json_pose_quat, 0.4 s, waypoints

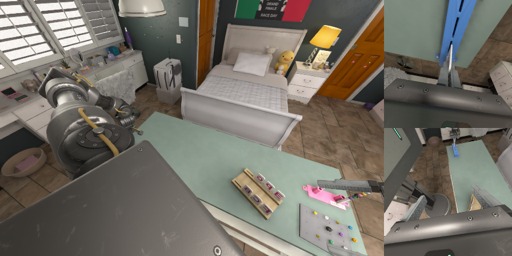R 349 -83 486, -27 72 -64, 91 41 8, 110. L 161 753 112, -13 31 -94, -92 -40 0, 3. Base. Camera 104 60 796, 46 51 -72, 74 -67 0
{"right": {"position": [0.349, -0.083, 0.486], "rotation": [0.334, -0.479, -0.770, -0.258], "gripper": 0.110}, "left": {"position": [0.161, 0.753, 0.112], "rotation": [0.096, -0.823, 0.541, 0.142], "gripper": 0.003}, "base": [0.000, 0.000, 0.000]}

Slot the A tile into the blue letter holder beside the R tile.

{"right": {"position": [0.350, -0.083, 0.486]}, "left": {"position": [0.161, 0.753, 0.107], "rotation": [0.096, -0.824, 0.540, 0.143], "gripper": 0.000}}
